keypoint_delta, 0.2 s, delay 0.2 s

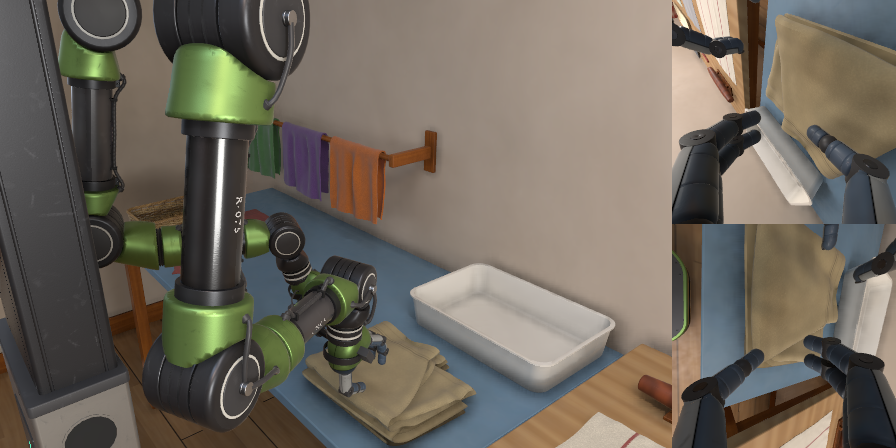R 42 664 909, 31 80 51, 50 -60 63, 43, tips 0 -31 145, 12 30 147, -12 29 147. L 18 649 1048, 75 63 -21, -49 74 45, 50, tips 0 34 145, 12 -33 147, -12 -33 146. Base. Camera 811, -1 38 93, 100 3 0

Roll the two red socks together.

R506503508494505491495503502t500500500i500500501m500501500 L521504524490507496471514457t500500500i500500499m500500500 B500500500
